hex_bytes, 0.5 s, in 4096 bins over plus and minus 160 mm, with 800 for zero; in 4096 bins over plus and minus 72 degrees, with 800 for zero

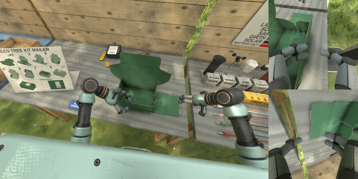R 314 581 295, -29 89 35, -93 -34 11, 59, tips 0 -39 138, 12 38 138, -12 38 138. L -32 543 259, 73 67 -9, -12 0 -99, 28, tips 0 23 130, 12 -22 130, -12 -22 130. Base. Head 7 56. Camera 661, 0 83 56, 100 0 0

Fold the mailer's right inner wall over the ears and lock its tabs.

7F581880C8038017FF8738008008008008008008008008007EA7F57F1800800800C87800800800800800800800800800992BD7760800800
